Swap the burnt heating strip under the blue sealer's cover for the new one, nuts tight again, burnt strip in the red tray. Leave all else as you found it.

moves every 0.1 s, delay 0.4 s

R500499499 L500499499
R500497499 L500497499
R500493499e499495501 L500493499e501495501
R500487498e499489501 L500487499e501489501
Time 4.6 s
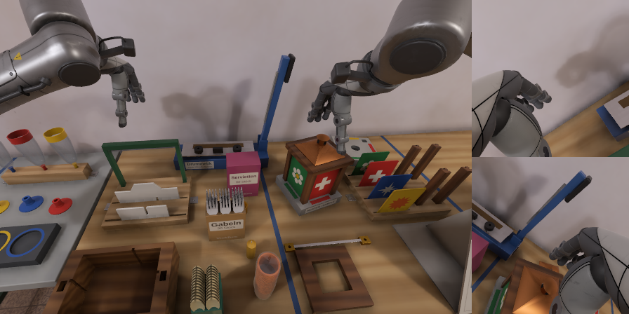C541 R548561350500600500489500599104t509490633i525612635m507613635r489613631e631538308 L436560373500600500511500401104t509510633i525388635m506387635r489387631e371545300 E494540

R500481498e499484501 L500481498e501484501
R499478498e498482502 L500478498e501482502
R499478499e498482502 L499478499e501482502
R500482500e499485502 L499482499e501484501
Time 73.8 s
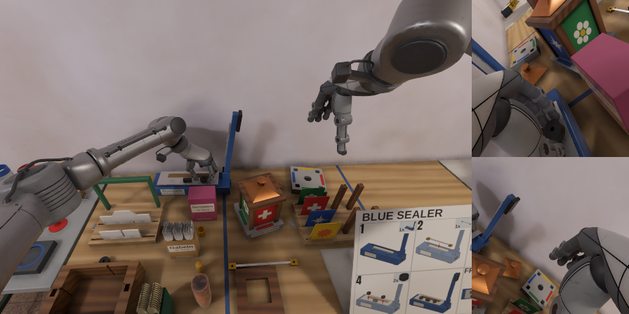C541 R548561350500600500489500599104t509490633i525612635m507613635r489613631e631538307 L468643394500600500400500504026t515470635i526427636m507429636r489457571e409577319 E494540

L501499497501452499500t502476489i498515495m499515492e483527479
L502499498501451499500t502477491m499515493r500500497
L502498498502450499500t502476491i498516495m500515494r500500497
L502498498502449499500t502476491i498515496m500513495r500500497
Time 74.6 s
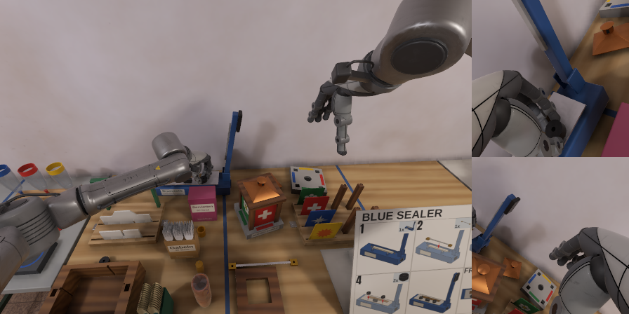C541 R548561350500600500489500599104t509490633i525612635m507613635r489613631e631538307 L469643394500600499477499403017t516465634i526430635m507433635r490456565e398594307 E494540

L502498500501456501500t501488497i499506499m500506498r500501500
L501498500501469501500t500499500i500499500m501500500r500501502
L500498500501483501500t500500499m500499500
L500498500501493500500i500499500
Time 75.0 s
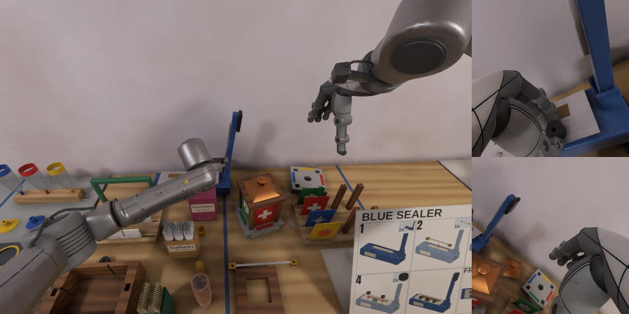C541 R548561350500600500489500599104t509490633i525612635m507613635r489613631e631538308 L469643394501600499542499409017t516466634i526431635m507434635r489455562e416603309 E494540

Lt500499499i500499500m500499499
Lt500499500i500498500m500498500
L500499499t500503500i500495500m500494500
Lt499504500i500496500m500494500r500500504
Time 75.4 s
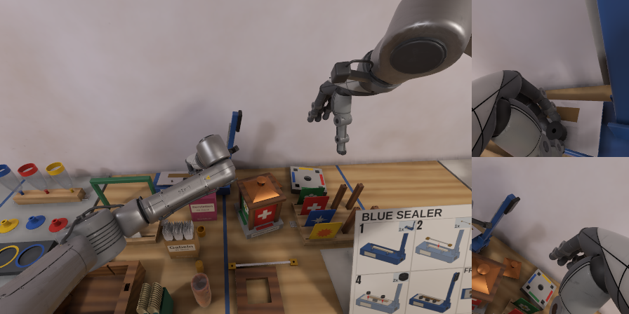C541 R548561350500600500489500599104t509490633i525612635m507613635r489613631e631538307 L469643394500600500567500426022t515469634i526430635m507432635r490456564e425604310 E494540

Li499498500m500496500r500500505
L499499499500513500500r500500505
L499499499500534500500r500500503e464494495
L498499499500547500500r500500502
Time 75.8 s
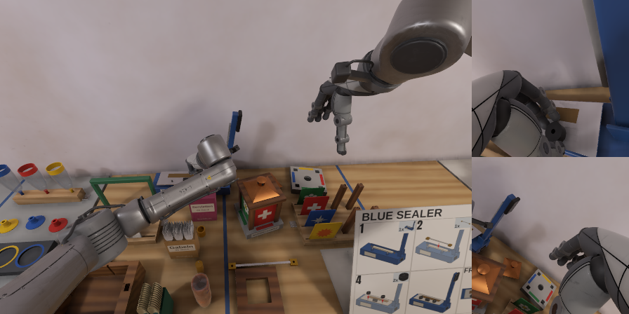C541 R548561350500600500489500599104t509490633i525612635m507613635r489613631e631538307 L469643394500600500567500426029t515472634i526426635m507427635r490457565e425604310 E494540

L497499498500551499500
L498499498500552499500r500500501e456481494
L499498498500553499500
L499497499500552499500
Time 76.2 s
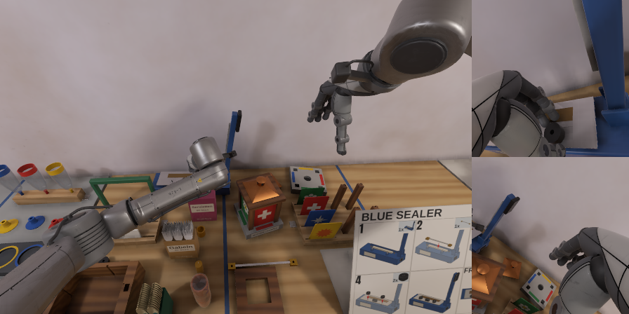C541 R548561350500600500489500599104t509490633i525612635m507613635r489613631e631538307 L469643394499600500533500405032t515473634i525425635m507426635r489457570e413602308 E494540

L499498499500552498500
L499498500500551498500
L498497500500548498500
L498497500499547499500
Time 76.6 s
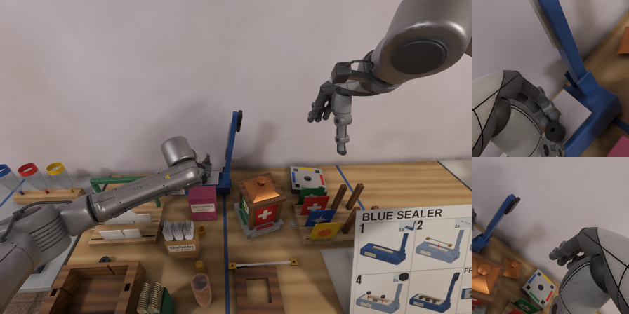C541 R548561350500600500489500599104t509490633i525612635m507613635r489613631e631538307 L469643394498600499458499409032t515473634i525425635m507426635r489457571e397592307 E494540

L500497500499548499500
L502496499500544498500t500498500m500503500
L502496498500534498500t501495500m500506500
L501498498500511500500t501491500m500509500
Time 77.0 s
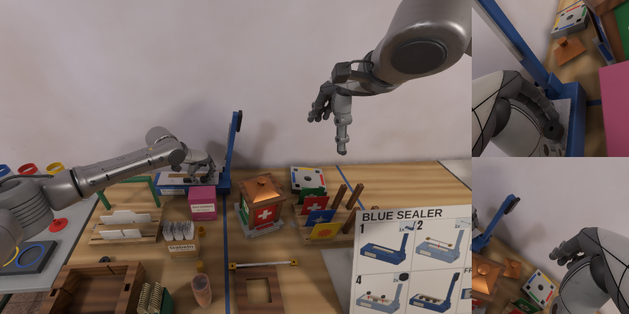C541 R548561350500600500489500599104t509490633i525612635m507613635r489613631e631538307 L468644394498600500409498459032t515473634i525425635m507426635r489457571e398579313 E494540

L500498499500480501500t502490501m500510500
L498499498499458501500t500499500i500501500m500501500
L498499496500452499500t500494497i500505499m499503497r500500498e466513479
L499500496501452499500t501487494i499508498m499508495r500500497e477524478
